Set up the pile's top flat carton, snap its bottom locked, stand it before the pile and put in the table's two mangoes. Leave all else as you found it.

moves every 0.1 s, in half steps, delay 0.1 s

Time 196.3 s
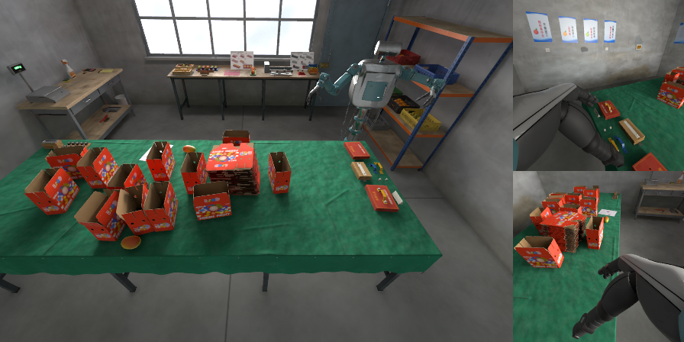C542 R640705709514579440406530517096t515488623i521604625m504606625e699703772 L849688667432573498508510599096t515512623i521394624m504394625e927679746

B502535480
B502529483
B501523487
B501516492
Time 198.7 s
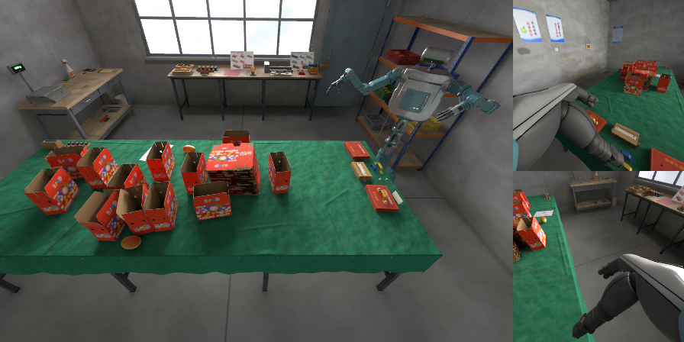C542 R695705757479579442430530565096t515488623i521604625m504606625e780703778 L848688608442573536561509579096t515512623i521394624m504394625e957679632

B502507494
B503503499
B506506499
B511512497
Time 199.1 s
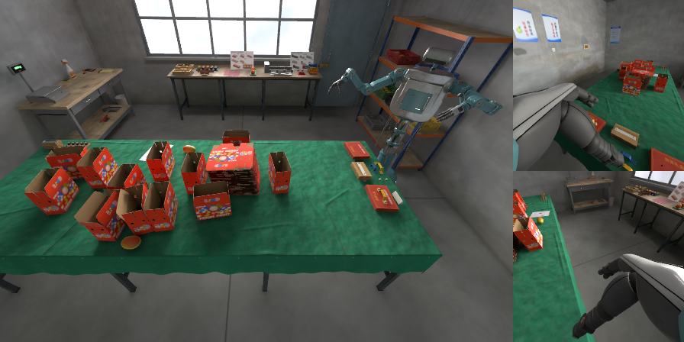C542 R696706758478579442432530567096t515488623i521604625m504606625e783703777 L847688607443573537562510578096t515512623i521394624m504394625e957679626

B517518496
B522524495
B526528494
B530532492
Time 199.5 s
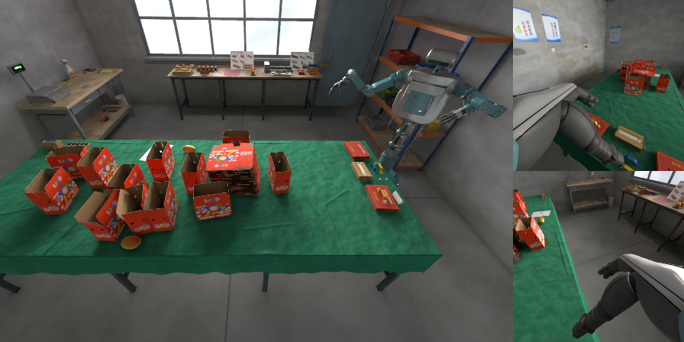C542 R697706749477579443432530568096t515488623i521604625m504606625e784703768 L846688595443573538563510577096t515512623i521394624m504394625e956679616

B534536491
B538540491
B541543491
B543545490
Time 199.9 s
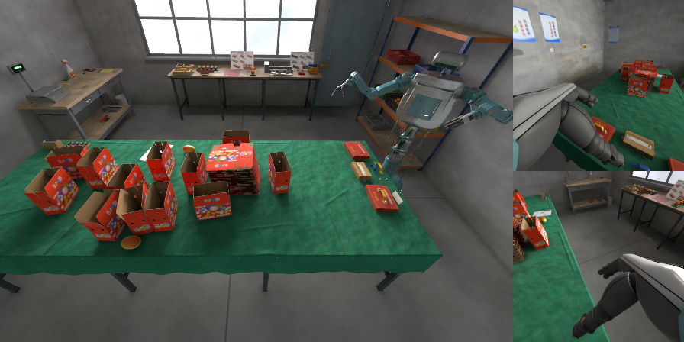C542 R699706732476579443434530569096t515488623i521604625m504606625e786703750 L843688574444573539565510575096t515512623i521394624m504394625e954679593

B545547489
B547548488
B548550488
B548551488
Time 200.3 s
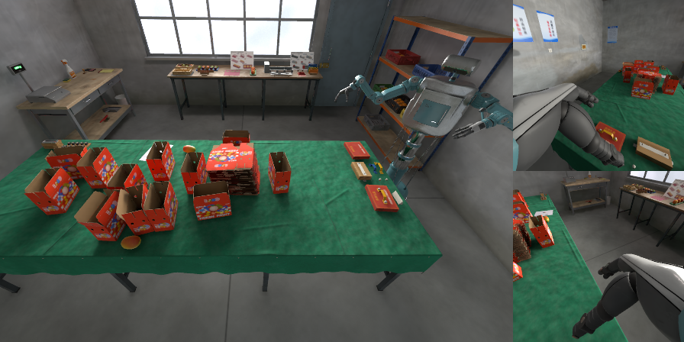C542 R700706709474579444437530572096t515488623i521604625m504606625e788703725 L838688547446573541568510573096t515512623i521394624m504394625e950679562

B548551488
B548550488
B547549489
B545547489
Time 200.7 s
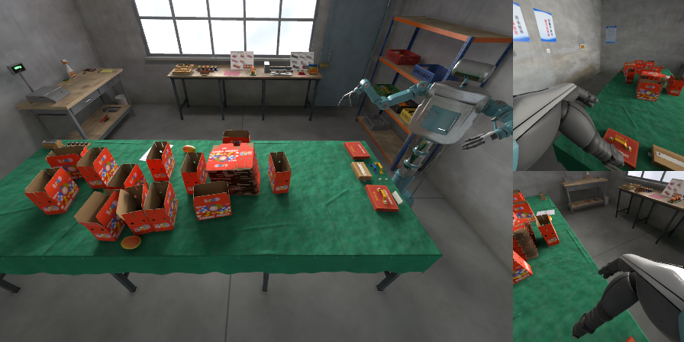C542 R700705685471579445439530574096t515488623i521604625m504606625e789703697 L833688518447573543571510570096t515512623i521394624m504394625e945679529

B543545490
B541542490
B538539491
B534536492
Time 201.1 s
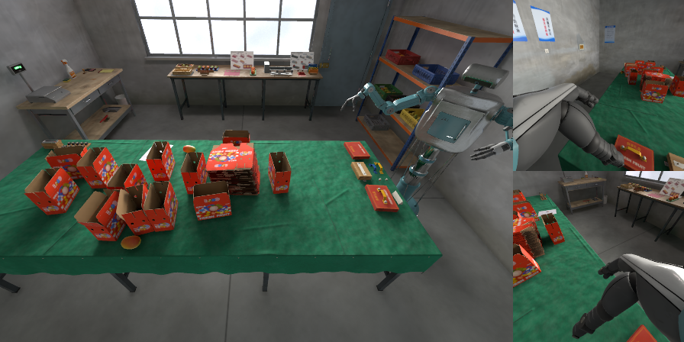C542 R700705664470579446442530576096t515488623i521604625m504606625e789703673 L827688492449573545573509568096t515512623i521394624m504394625e939679499

B530532493
B526528493
B522523494
B517518496
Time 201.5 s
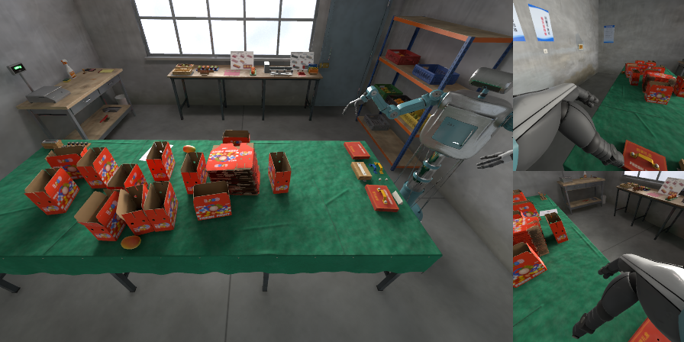C542 R699705650469579447444529577096t515488623i521604625m504606625e788703656 L822688475450573546574509566096t515512623i521394624m504394625e935679478

B512513497
B508508498
hold
hold
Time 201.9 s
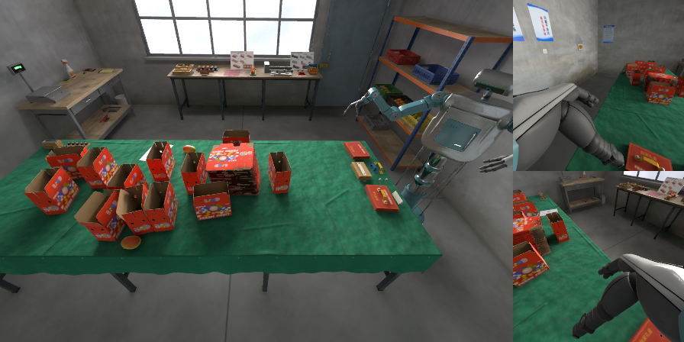C542 R699705644468579447444529578096t515488623i521604625m504606625e788703648 L821688469450573546575509566096t515512623i521394624m504394625e932679469

hold
hold
hold
hold
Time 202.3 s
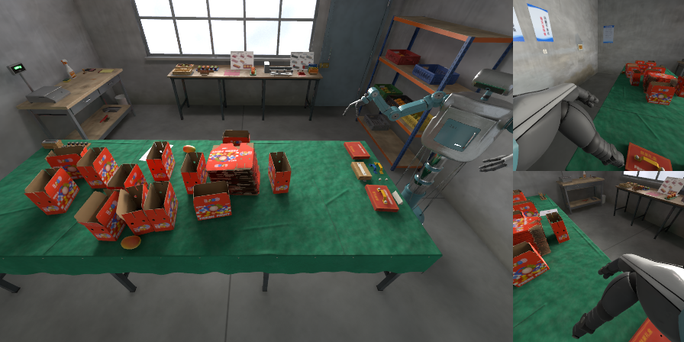C542 R699706645468579447444530578096t515488623i521604625m504606625e788703648 L821688469450573546575510566096t515512623i521394624m504394625e932679469

hold
hold
hold
hold
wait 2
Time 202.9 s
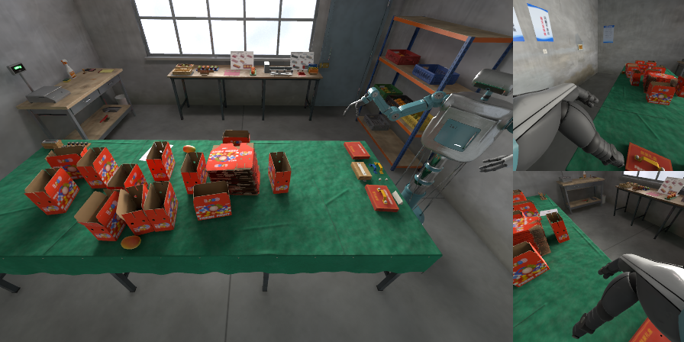C542 R699706645468579447444530578096t515488623i521604625m504606625e788703648 L821688469450573546575510566096t515512623i521394624m504394625e932679469

hold
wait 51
R526510467499482502500 L512518503501500498500
R550520432500462504500 L523536505501500494500
R563526414500454504500 L529546506503500492500
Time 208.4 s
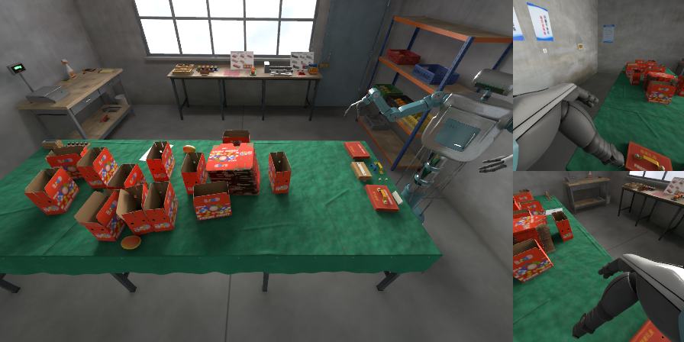C542 R702707640472578444437529572096t515488623i521604625m504606625e789705648 L822691470451573547575509566096t515512623i521394624m504394625e933679469

R563526414500452504500 L530546505503500492500
R562526416499452502500 L529546506504500493500
R564526420499454502500 L528544508504500493500
R569526423498454503500 L529544506503500492500
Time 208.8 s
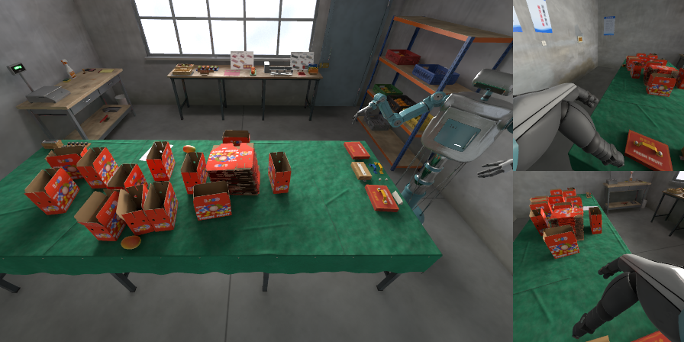C542 R716712622490578438416527547096t515488623i521604625m504606625e795716644 L828700471454575548575503566096t515512623i521394624m504394625e939681470

R574526426500454504500 L529544506503502492500
R577524430500454504500 L529542506501500494500
R577526433499454502500 L529544506501500494500
R581526435499456502500 L529544506503500492500
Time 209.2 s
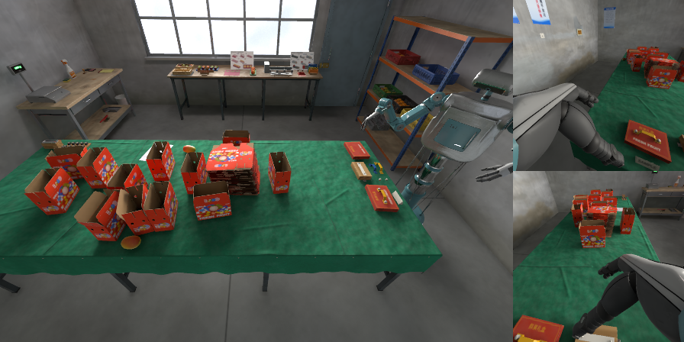C542 R733718606508578437404524517096t515488623i521604625m504606625e803724642 L835710473458576549575498566096t515512623i521394624m504394625e945681472

R583526436499456502500e536528499 L529544506504500493500
R585526440498454503500e532524527 L531544507504500493500
R588526446498454503500e529518549 L531544507503500492500
R590528450499454502500e529518537 L530542509503502492500
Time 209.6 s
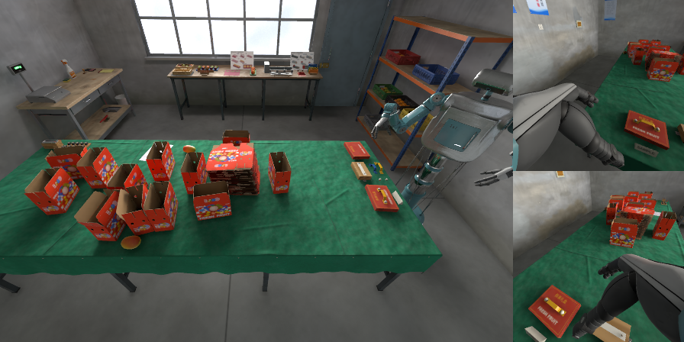C542 R751723593526578443403521485096t515488623i521604625m504606625e810730643 L841719474462577551575493566096t515512623i521394624m504394625e950681473

R592526451500454504500e528514531 L528542508503502492500
R592528451500454504500e524512529 L530544505503500492500
R587526455499458502500e523510517 L528540504501500494500
R555516473498474499500 L518526504
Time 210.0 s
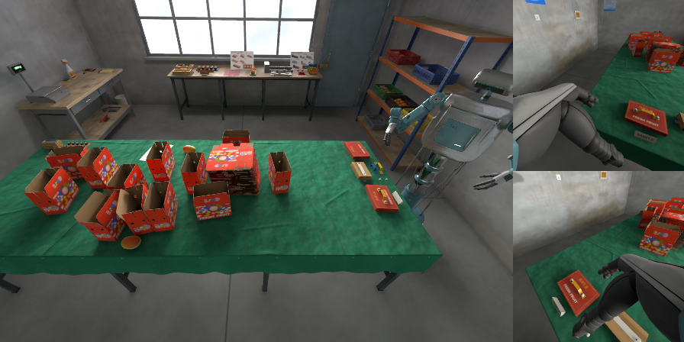C542 R771729584541579454413518454096t515488623i521604625m504606625e816733650 L848728475467578553575488565096t515512623i521394624m504394625e954681474

L506508501501500498500
R500502500
R497500501500500500500
hold
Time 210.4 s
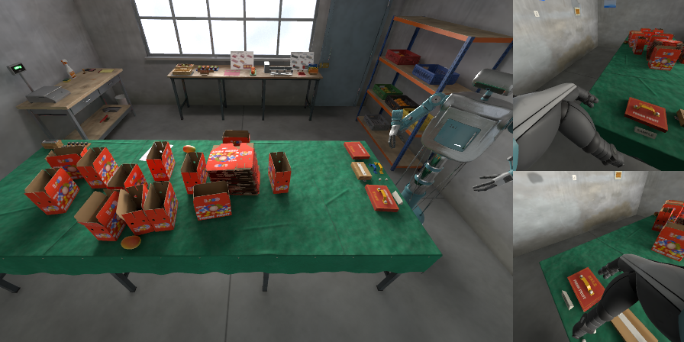C542 R776730581545578457417518447096t515488623i521604625m504606625e818734650 L849730476468578553575486565096t515512623i521394624m504394625e955681475

L500500500
hold
R497500501
hold
hold
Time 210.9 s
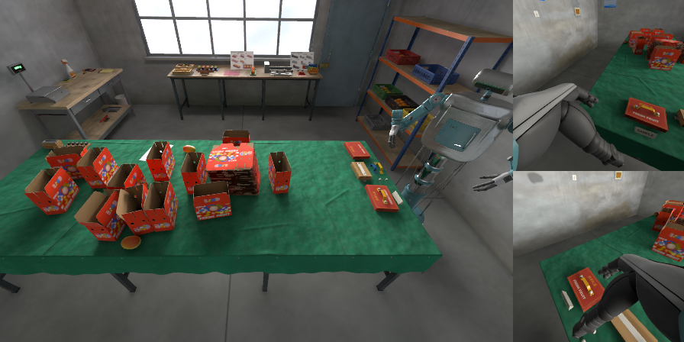C542 R776730581545579457417518447096t515488623i521604625m504606625e818734650 L849730476468578553575486565096t515512623i521394624m504394625e955681475

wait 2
B501503499
B503508496
B505513494
B507518492
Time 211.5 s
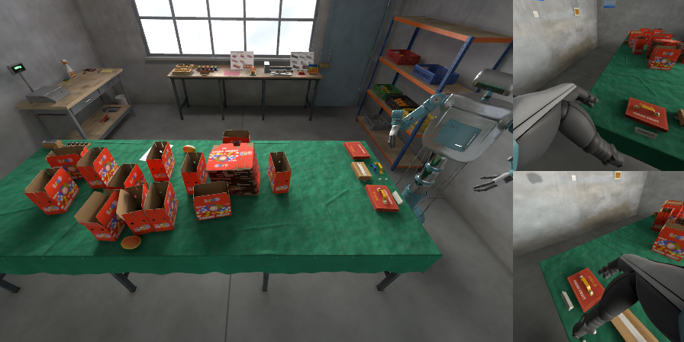C542 R776730581544579457417518448096t515488623i521604625m504606625e819734649 L849730474468578553575487565096t515512623i521394624m504394625e955681473

B509523489
B510528487
B512532485
B514536483
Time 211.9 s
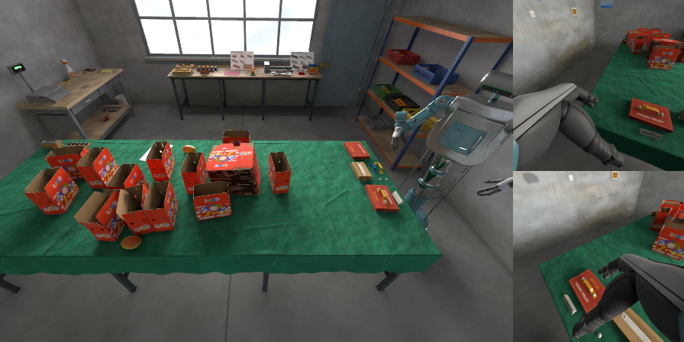C542 R779730573543579455415518451096t515488623i521604625m504606625e823734642 L848730465470578554577486562096t515512623i521394624m504394625e954681461

B515540481
B517544479
B518548478
B520551476
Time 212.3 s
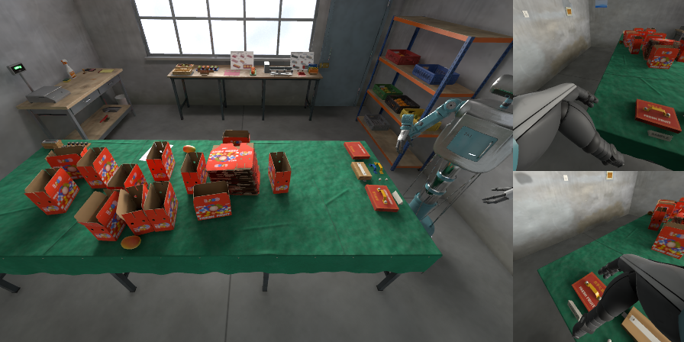C542 R783730562540579453412518456096t515488623i521604625m504606625e831734628 L845730449473578556581486557096t515512623i521394624m504394625e951681440

B521554475
B522557473
B523559472
B525561471
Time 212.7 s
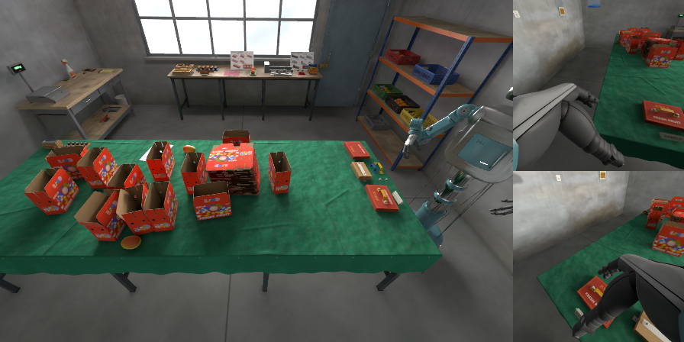C542 R787730545536579449409518464096t515488623i521604625m504606625e841734608 L840730428478578558585486550096t515512623i521394624m504394625e945681411

B525563470
B526565469
B526566469
B526567469
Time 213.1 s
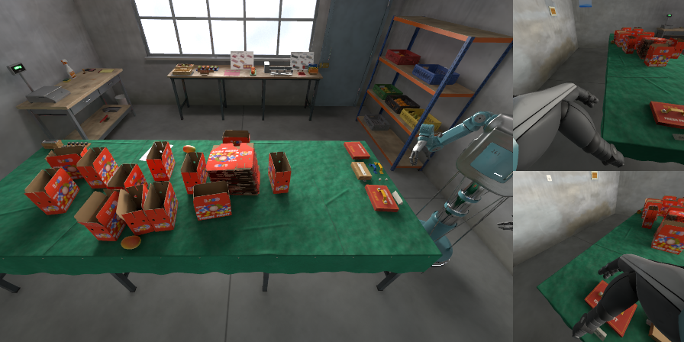C542 R791730526531579446406518472096t515488623i521604625m504606625e849734584 L832730404484578560590486542096t515512623i521394624m504394625e935681378

B527568468
B527568468
B527567468
B526566469
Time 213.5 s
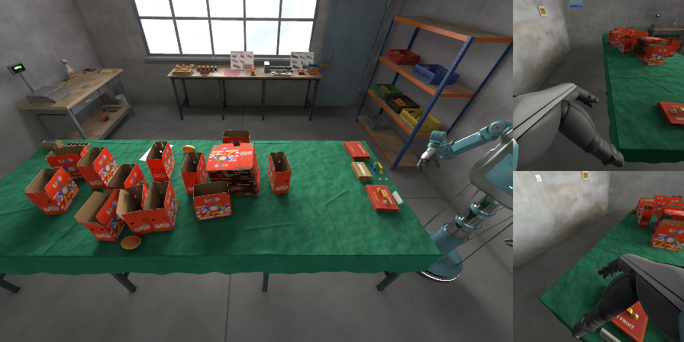C542 R792730505525579444403518482096t515488623i521604625m504606625e856734557 L821730380490578561593486533096t515512623i521394624m504394625e921681344

B526565469
B526564470
B525563470
B524561471
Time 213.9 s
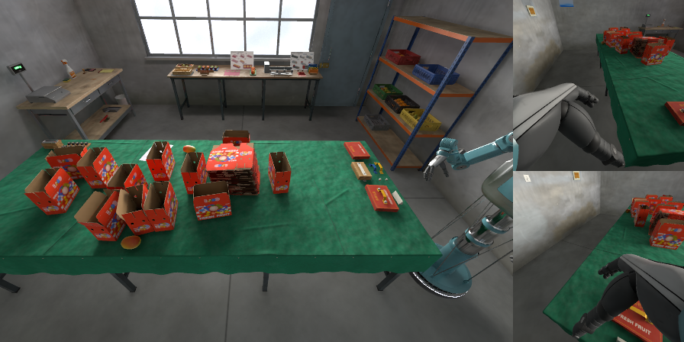C542 R792730485520579441402518491096t515488623i521604625m504606625e860734530 L809730358496578562596486524096t515512623i521394624m504394625e904681312

B523559473
B522556474
B520553475
B519549476
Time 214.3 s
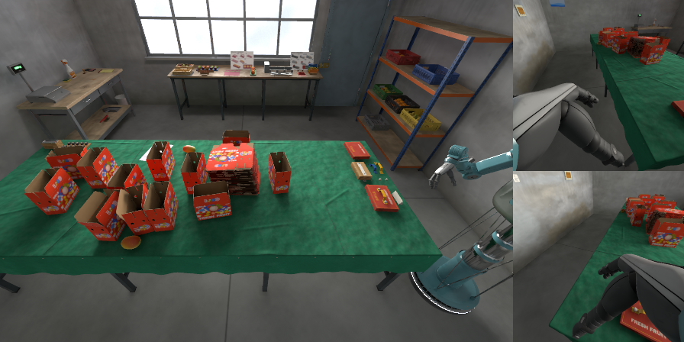C542 R789730467515579440402518499096t515488623i521604625m504606625e862734506 L796730339501578562598486516096t515512623i521394624m504394625e887681285

B518546478
B516543480
B515539482
B513534484
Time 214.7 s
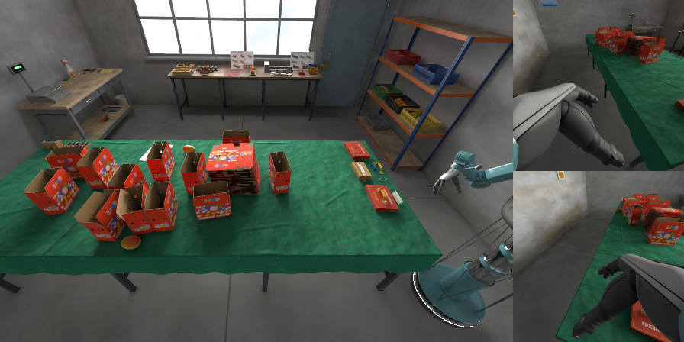C542 R787730454511579439402518506096t515488623i521604625m504606625e862734487 L784730325505578562599486509096t515512623i521394624m504394625e871681265

B511530486
B510525488
B508521490
B506516493
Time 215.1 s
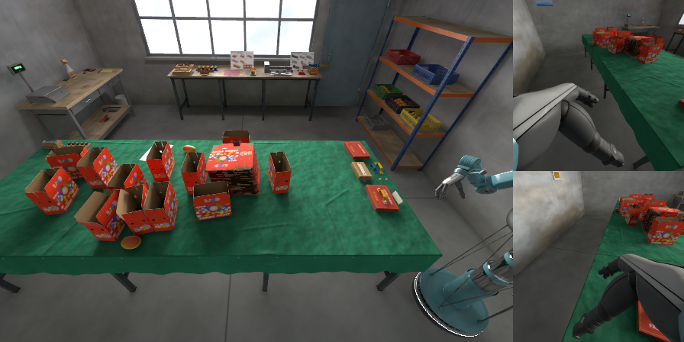C542 R785730445508579439402518510096t515488623i521604625m504606625e861734475 L777730317508578562599486505096t515512623i521394624m504394625e860681252

B504511495
B502506497
B501503498
B504506496
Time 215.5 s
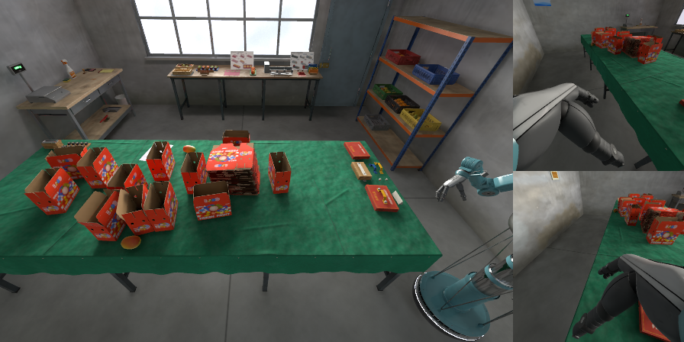C542 R784730443508579439402518511096t515488623i521604625m504606625e860734470 L774730314508578562599486504096t515512623i521394624m504394625e856681247

B510514490
B517522484
B523529479
B528536474
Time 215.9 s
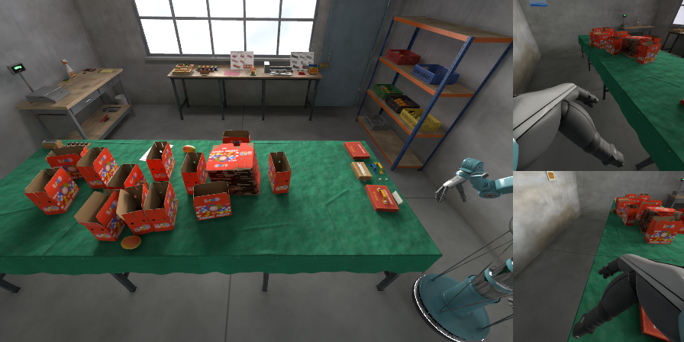C542 R781730440505579438403518515096t515488623i521604625m504606625e859734465 L767730312510578561599487500096t515512623i521394624m504394625e848681243

B532541470
B535545466
B538549464
B540551462
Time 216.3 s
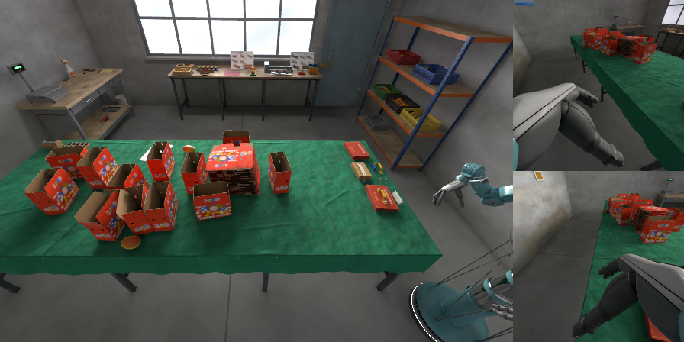C542 R772730432499579438405518524096t515488623i521604625m504606625e852734451 L745730306516578560599487490096t515512623i521394624m504394625e821681230

B541552461
B541551461
B540550463
B538548465
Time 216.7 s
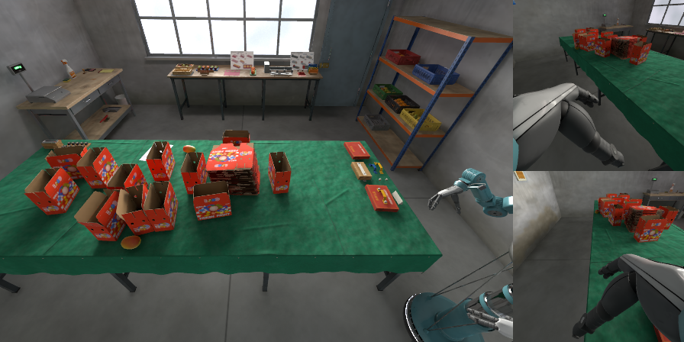C542 R759730423492579439408518536096t515488623i521604625m504606625e841734432 L718730301524578558597486479096t515512623i521394624m504394625e784681217

B535544467
B530539470
B526534475
B521527480
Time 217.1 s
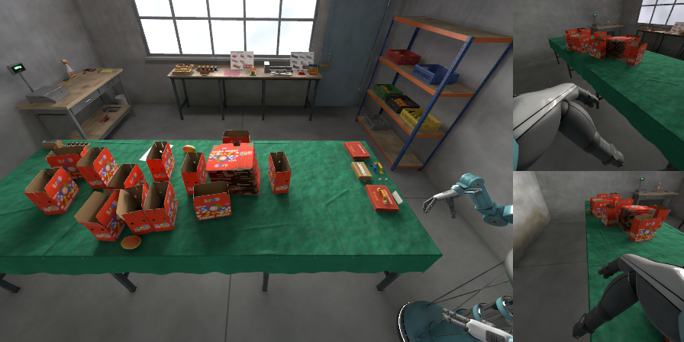C542 R748730417486579440412518544096t515488623i521604625m504606625e830734418 L695730300529578555594486469096t515512623i521394624m504394625e751681209

B515520485
B509513491
hold
B502502499
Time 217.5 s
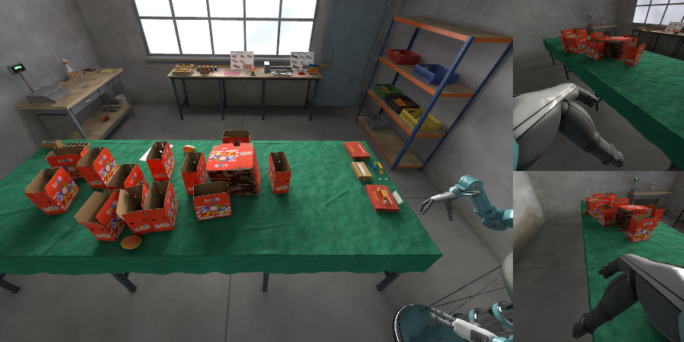C542 R743730415484579440414518548096t515488623i521604625m504606625e824734411 L685730300532578554593486466096t515512623i521394624m504394625e736681207

B505503498
B509506497
B513510496
B517513494
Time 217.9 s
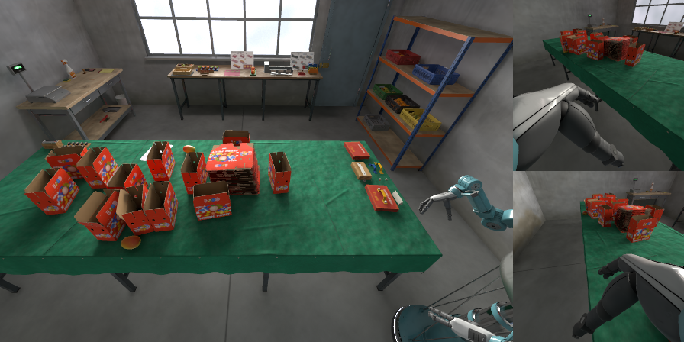C542 R741730415483579441414518548096t515488623i521604625m504606625e822734411 L683730301532578554593487465096t515512623i521394624m504394625e733681207

B521516493
B524518492
B527520491
B530522490
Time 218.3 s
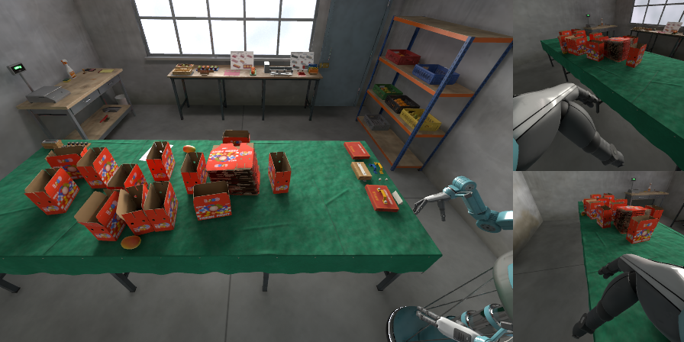C542 R732730414482579441416518550096t515488623i521604625m504606625e814734408 L670730301533578553592487463096t515512623i521394624m504394625e720681206

B533525489
B536527487
B540529486
B542531486
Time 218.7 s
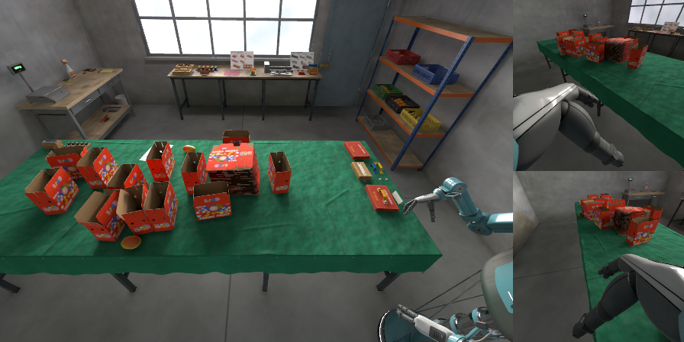C542 R717730413479579442417518553096t515488623i521604625m504606625e799734404 L651730302535578552590487460096t515512623i521394624m504394625e698681206

B545533485
B547534484
B549536484
B551537483
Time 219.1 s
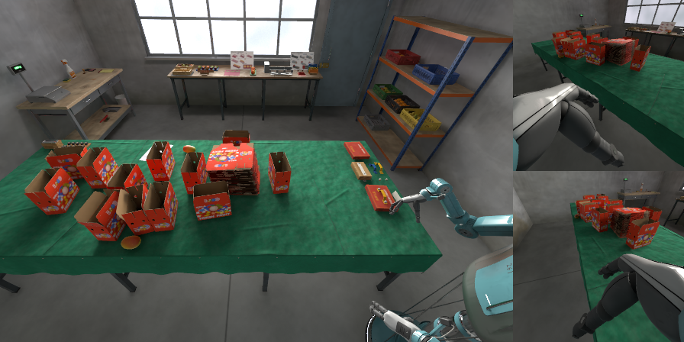C542 R696730413477579443420518557096t515488623i521604625m504606625e779734400 L626730305537578550588486455096t515512623i521394624m504394625e669681207

B553539482
B555540481
B556541481
B557541481
